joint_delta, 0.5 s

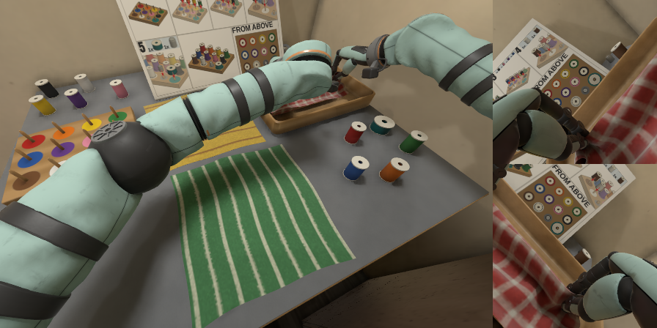R joints 100 63 -60 65 102 -50 11, 809 -243 40, 26 13 -96, 86 42 29, 0, tips 12 38 104, 19 44 106, 3 42 105. L joints 113 12 -62 53 49 -99 107, 767 -72 41, 40 10 -91, -88 -21 -42, 0, tips 11 -37 103, 18 -41 105, 3 -38 105. Torso joints 54. Base. Head 0 28. Camera 304 -2 316, 60 0 -80, 0 -100 0

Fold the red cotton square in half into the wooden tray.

R510493494485514468502500t507535476i495470482m501486492 L509501485488533509500500t507467478i497525485m502512492 T499 B500500500
